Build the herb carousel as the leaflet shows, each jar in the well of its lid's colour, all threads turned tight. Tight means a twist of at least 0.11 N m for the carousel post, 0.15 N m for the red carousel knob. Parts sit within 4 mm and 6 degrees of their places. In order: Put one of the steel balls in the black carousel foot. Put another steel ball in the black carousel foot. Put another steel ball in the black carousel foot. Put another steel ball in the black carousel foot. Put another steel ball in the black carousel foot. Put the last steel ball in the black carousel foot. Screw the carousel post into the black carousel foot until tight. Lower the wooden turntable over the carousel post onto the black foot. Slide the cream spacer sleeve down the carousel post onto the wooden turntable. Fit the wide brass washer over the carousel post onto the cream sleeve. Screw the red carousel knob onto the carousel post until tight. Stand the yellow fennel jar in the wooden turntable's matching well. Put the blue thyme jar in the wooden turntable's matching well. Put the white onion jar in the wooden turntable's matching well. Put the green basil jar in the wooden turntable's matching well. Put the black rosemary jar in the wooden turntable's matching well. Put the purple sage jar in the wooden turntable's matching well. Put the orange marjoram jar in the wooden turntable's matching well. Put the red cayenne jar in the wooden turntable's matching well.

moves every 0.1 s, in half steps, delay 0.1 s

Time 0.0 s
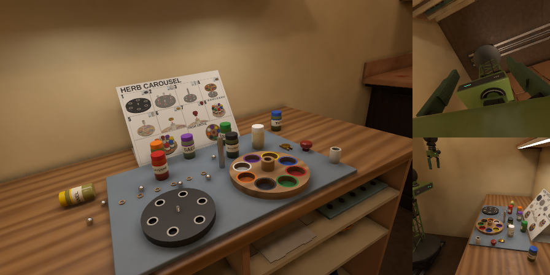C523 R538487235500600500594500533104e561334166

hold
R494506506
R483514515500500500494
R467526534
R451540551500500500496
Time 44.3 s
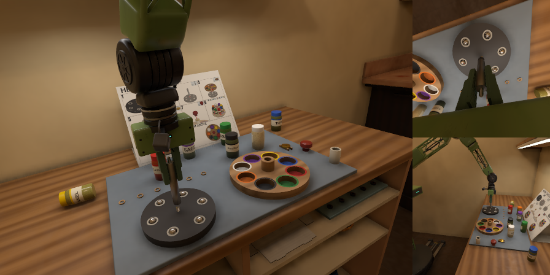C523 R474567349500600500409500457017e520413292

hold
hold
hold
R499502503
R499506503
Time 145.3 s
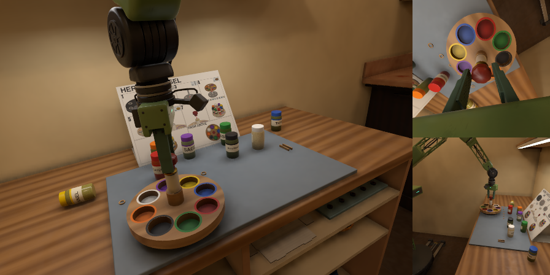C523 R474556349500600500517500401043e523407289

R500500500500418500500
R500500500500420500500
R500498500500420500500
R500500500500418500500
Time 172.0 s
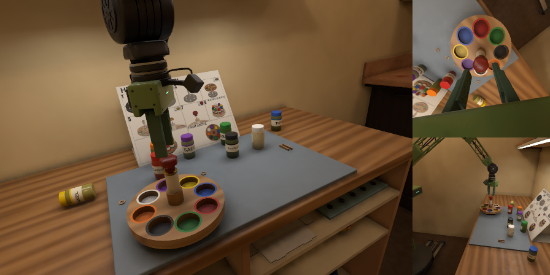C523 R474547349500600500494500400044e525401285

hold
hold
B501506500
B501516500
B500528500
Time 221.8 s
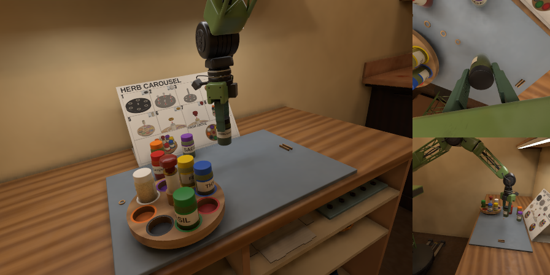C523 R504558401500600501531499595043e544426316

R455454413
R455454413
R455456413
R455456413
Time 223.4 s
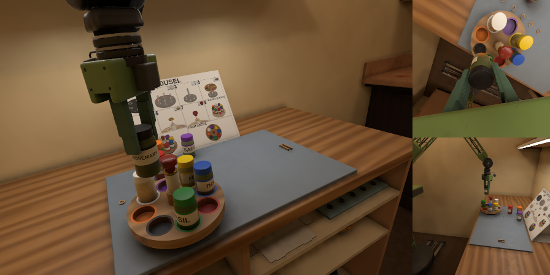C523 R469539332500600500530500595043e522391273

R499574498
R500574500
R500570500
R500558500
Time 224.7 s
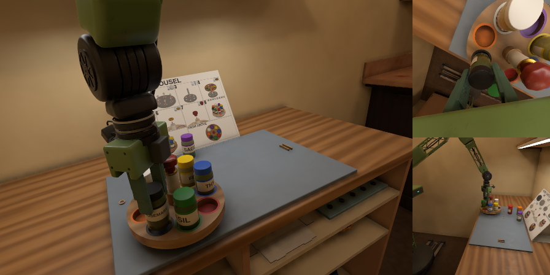C523 R469565331500600500530500595043e513407282

R500510500
R500510500
R500510500
R500510500
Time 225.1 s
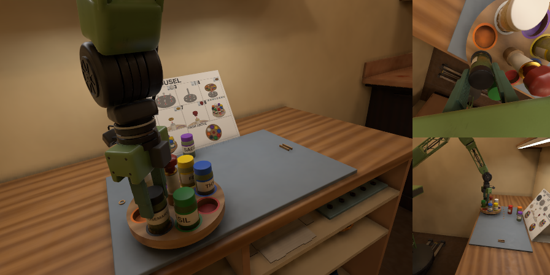C523 R468567332500600500530500595043e513409283

R500510500
R500508500
R500506500
R500504500
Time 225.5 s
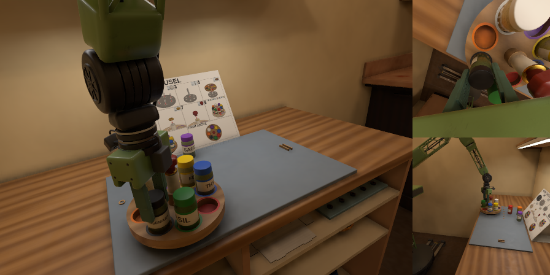C523 R468570331500600500530500595043e512410284

hold
hold
R500500500498500501510
R500500500498500501509
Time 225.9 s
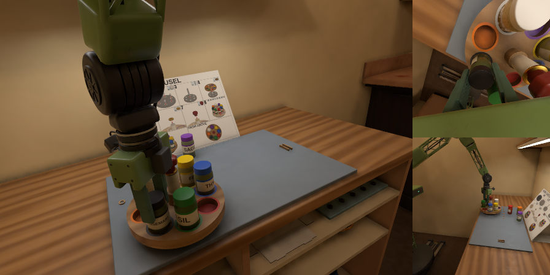C523 R468570331500600500530501595043e512411284

R500500500500500500500
hold
R500500500
hold
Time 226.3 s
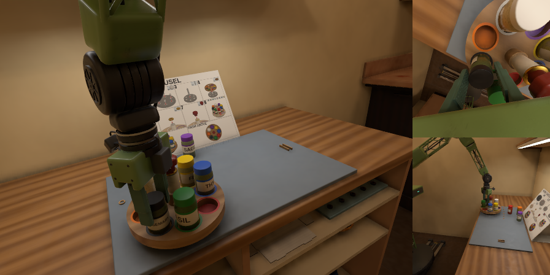C523 R468570331500600499530501595052e512411284

hold
hold
R500484500
R500466500
R502436499
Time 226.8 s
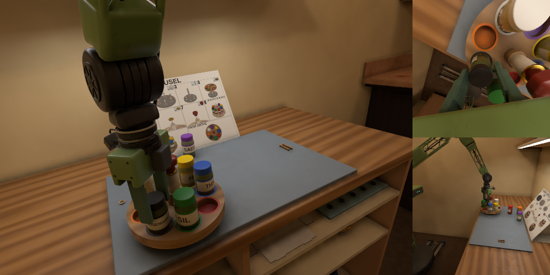C523 R468568332500600499530501595052e512410284

R501414502
R501398509
R501402521
R503424547
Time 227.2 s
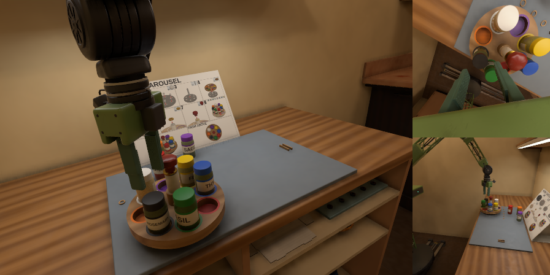C523 R468549333499600499530501595052e518399278

R504452572
R506488592
R507516601502500499503
R509530604502500499503
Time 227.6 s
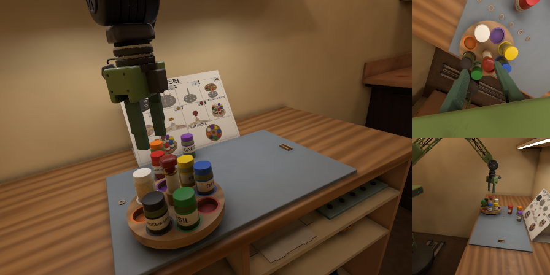C523 R469541349500600499530501595052e523398281

R507532601
R507534601
R507534601
R508534603
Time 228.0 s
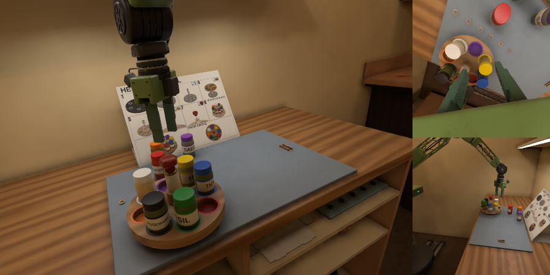C523 R471548371500600499530501595055e524412295

R505534602
R507534601
R507536601501500502503
R508534603501500502503
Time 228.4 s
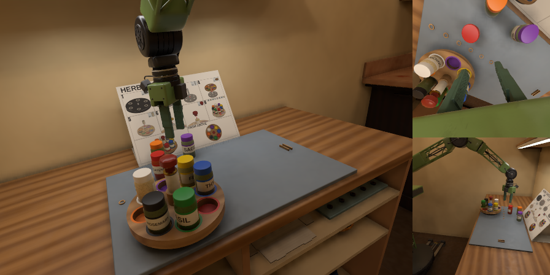C523 R472555393500600499530501595055e525430308

R506534604
R506534599
R506532592
R505524570
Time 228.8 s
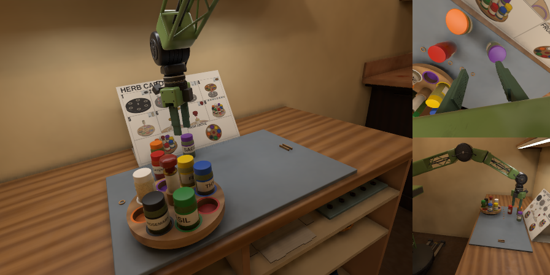C523 R474562415500600499530501595058e527453320

R502516543
R501506521
R500504507502500499500
hold
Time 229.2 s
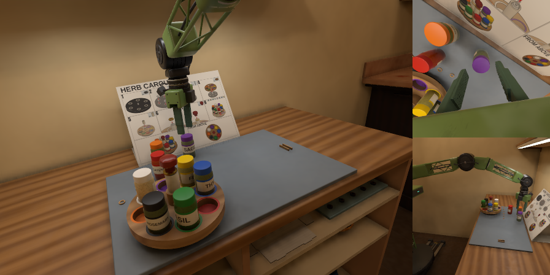C523 R474565423500600499530501595058e528469326

hold
R502510499
R502526499
R501546497
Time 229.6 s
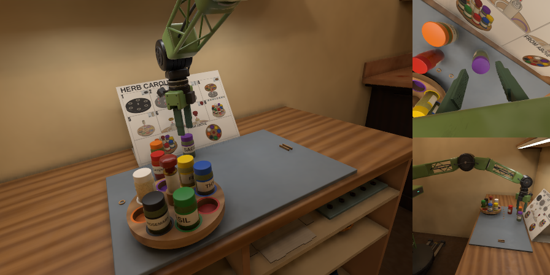C523 R475566423500600500530500595058e527469326

R499556498
R499550498
R502534499
R500514500
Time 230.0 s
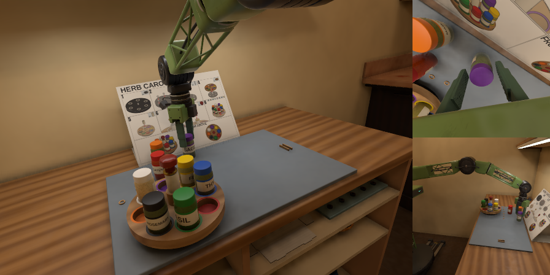C523 R474577422500600500530500595058e527475327

R500504500
hold
hold
R500500500500500500480
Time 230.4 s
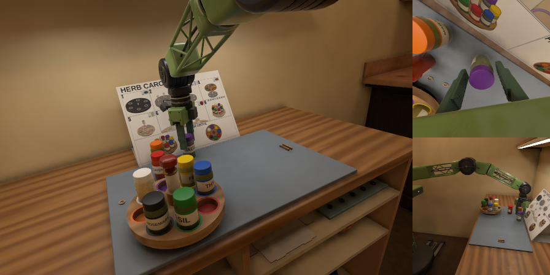C523 R475578422500600500530500595058e527476327

R500500500
hold
hold
hold
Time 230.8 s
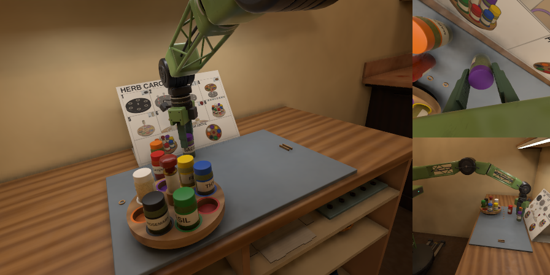C523 R475578422500600500530500595043e527476327

hold
R500498500500500500495
R500486500500498500500
R500470496500496500500
R496458474500492500500
R491454450500488500500
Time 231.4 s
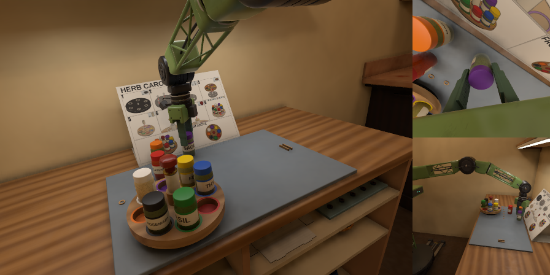C523 R475575422500600500529500596043e527473326

R486450427500484500500
R486450415500484500500
R486450411500484500500
R487450409499484498500
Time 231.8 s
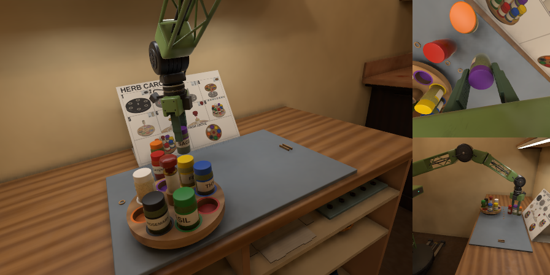C523 R472565408500600501518500598043e525451318

R487450409497484499500
R485450409497484499500
R485450409499484498500
R483452410500482500500
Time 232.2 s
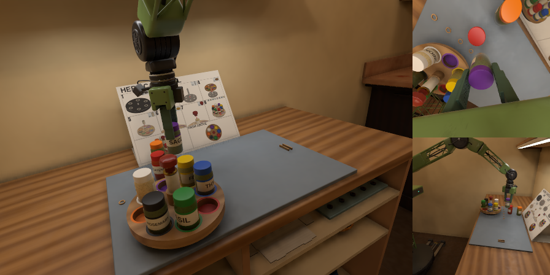C523 R469555388500600500506500600043e523429307

R486462415498482501500
R489480423497482499500
R489516443499482498500
R493546465500482500500
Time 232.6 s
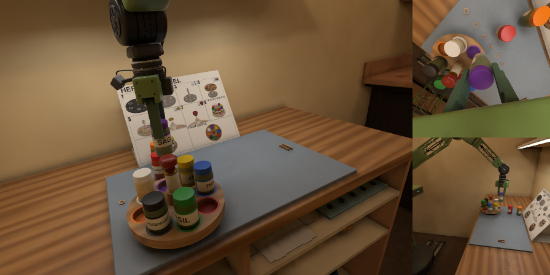C523 R467547370500600500493500600043e522414295

R498566485498486501500
R500566496498488501500
R500556500500492500500
R500540500500494500500
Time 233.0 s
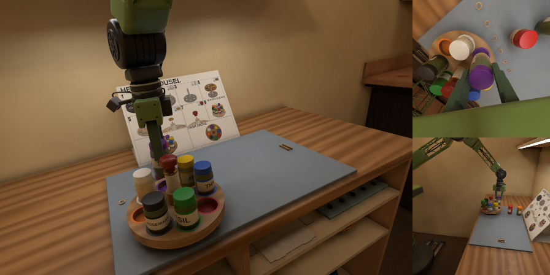C523 R466559365500600500482500598043e518419296

R500518500
hold
hold
hold
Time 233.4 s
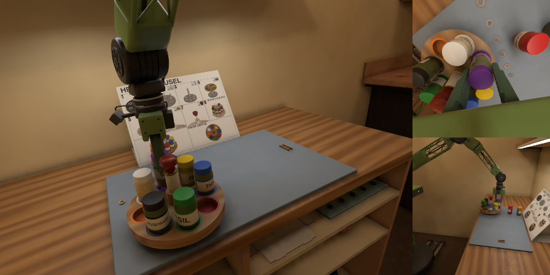C523 R466564365500600500479500598043e517423298

R500500500
R500504500
R501508502
R501510502
R500508500
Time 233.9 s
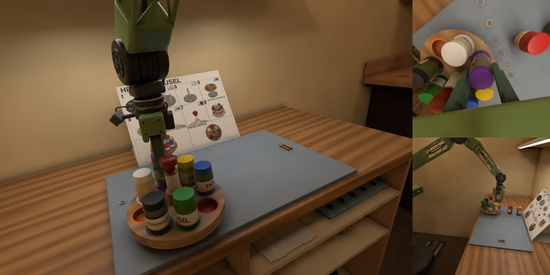C523 R466565365500600500479500598043e517423298

R499508498
R500508500
R500508500
R500508500
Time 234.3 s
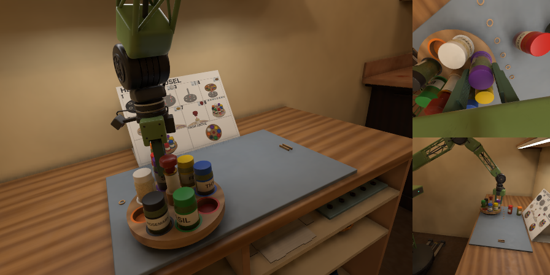C523 R466568365500600499479500598043e516425299

R500508500
R500510500
R500508500
R500506500
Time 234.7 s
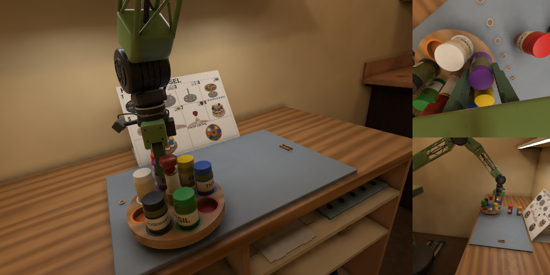C523 R466570365500600499479500598043e516426299

hold
hold
hold
hold
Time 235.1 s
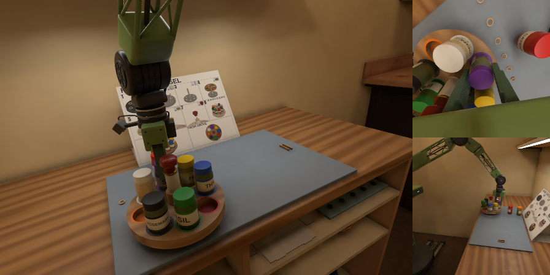C523 R466570365500600499479500598043e516426299

R500500500500500500510
R500500500500500500509
hold
hold
hold
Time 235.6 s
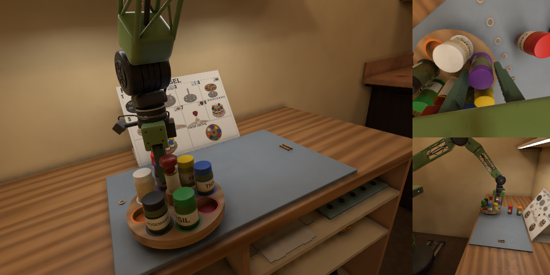C523 R466570365500600499479500598052e516426299

hold
R500486500500506500500
R500466500500512500500
R500436500500522500500
R498416504500530500500
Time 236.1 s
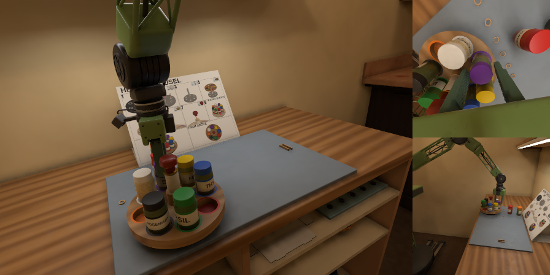C523 R466565365500600500485500599052e517424299

R494424518500536500500
R489446537500538500500
R481482561499538498500
R475508578500536500503
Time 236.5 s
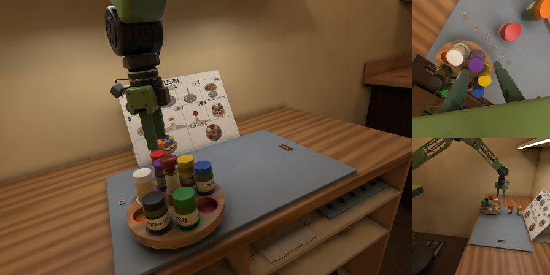C523 R464551371500600500513500599052e520418296

R470528590500536500500
R471534595500538500500
R470536597500538500500
R469536596501536502500
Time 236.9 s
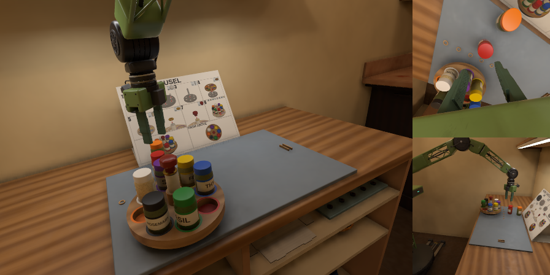C523 R458556390500600499540501592055e517435306

R471534588503534501500
R474530577503530501503
R478524565501524502500
R486520550500518500500
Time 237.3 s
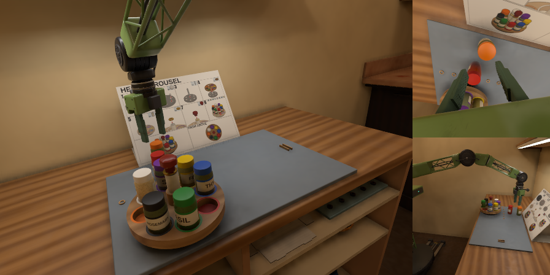C523 R451562408500600499560500580058e514462315

R492514533502512499500
hold
hold
hold
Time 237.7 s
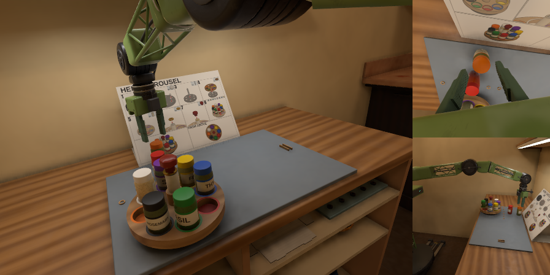C523 R450565413500600500566500575058e513479319

hold
hold
R500510500
R500526500
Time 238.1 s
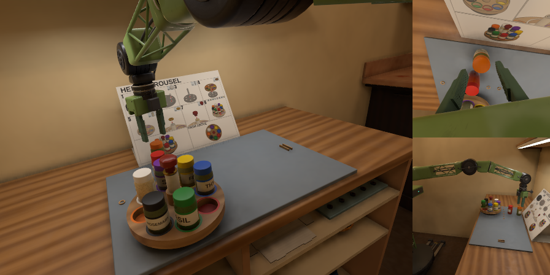C523 R450565413500600500566500575058e513479319

R502548499
R502558499
R502550499
R500534500
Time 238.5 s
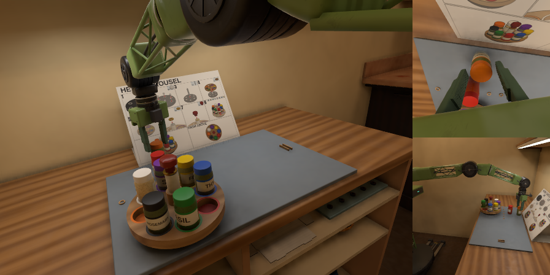C523 R450575413500600500566500575058e513483320

R500514500
R500504500
hold
hold
R500500500498500501480
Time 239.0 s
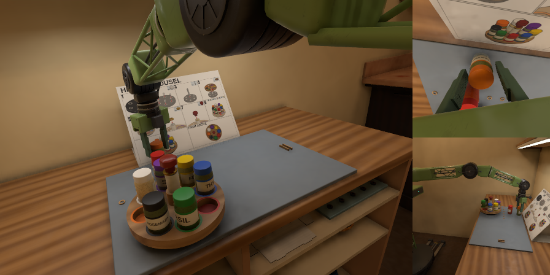C523 R450578413500600500566500575058e513486320

hold
hold
hold
R500500500
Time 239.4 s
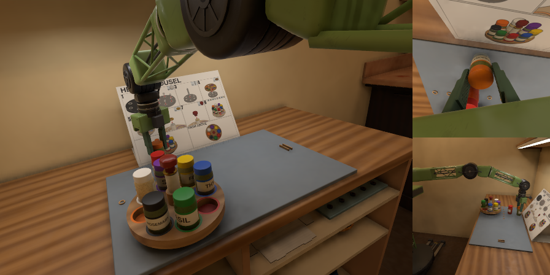C523 R450578413500600499566501575044e513487320

hold
R500492500502500499494
R500478500
R499450498500502500500
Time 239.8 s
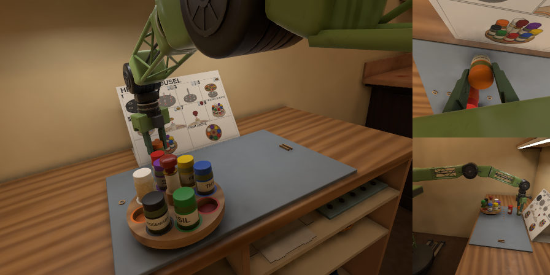C523 R450578413500600500566500575043e513486320

R501424497
R502410487500502500500
R504412467500502500500
R506424448500502500500
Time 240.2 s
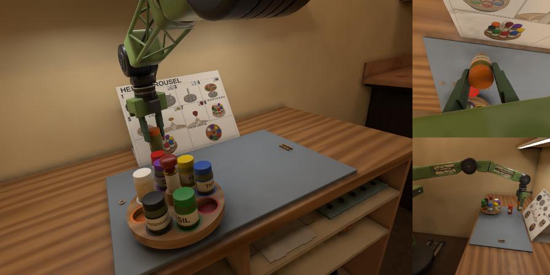C523 R450563412500600500567500574043e513474318

R507440430500504500500
R509454418
R509460406
R508462402497502499500
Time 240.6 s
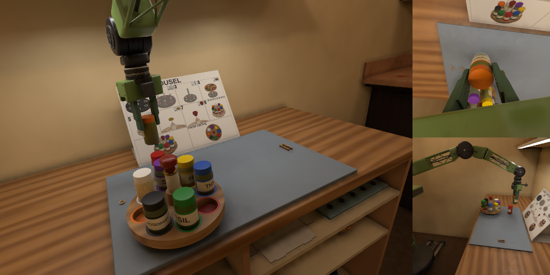C523 R452550398500600501569500573043e515446309

R510464401497504499500
R511464402
R510462401500502500500
R508462402500502500500
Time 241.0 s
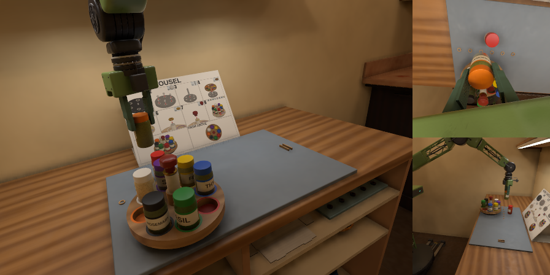C523 R454543377500600500570500572043e516422297

R508466402499502498500
R509474403497504499500
R509492406
R508516416498504501500
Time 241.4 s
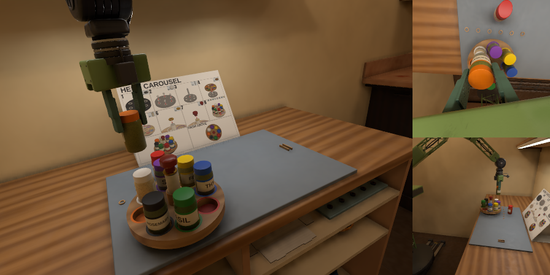C523 R456536355500600500571500570043e518405284

R505546439
R504564465499502498500
R502574485499502498500
R499572494500502500500
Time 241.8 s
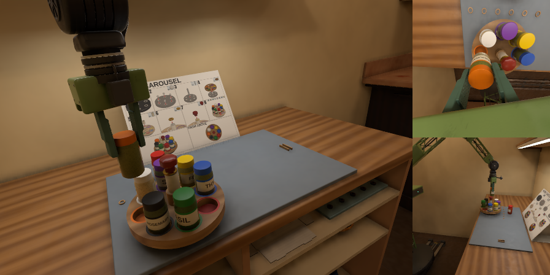C523 R458544341500600500573501569043e515402279

R501572497500502500500
R500568500500502500500
R500556500
R500536500
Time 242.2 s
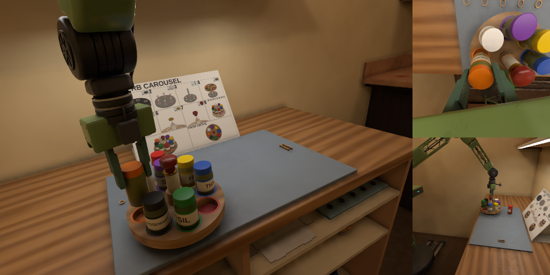C523 R458560341500600499574500567043e511411284

R500516500
hold
R500498500
hold
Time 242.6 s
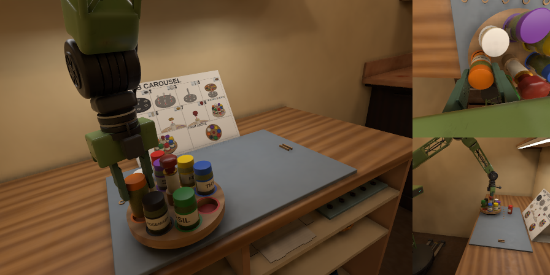C523 R458565341500600500574500567043e509414285

R500500500
R499502498
R501506497
R502510499
R500510500
